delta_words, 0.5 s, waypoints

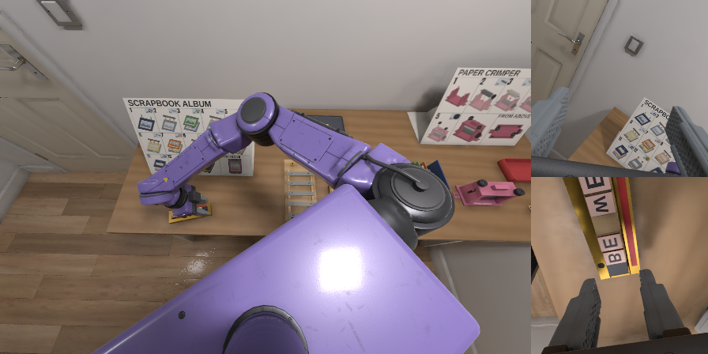R -221 675 206, 32 94 7, -21 -1 98, 39. L -518 268 -63, -30 7 95, 90 -32 30, 94. Base. Head -33 64. Camera 1528, 0 90 43, 100 0 0

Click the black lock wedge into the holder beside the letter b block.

R left 29 up 70 near 11 ccw 1 tipleft 16 open 12 L right 0 B500500500 E501500
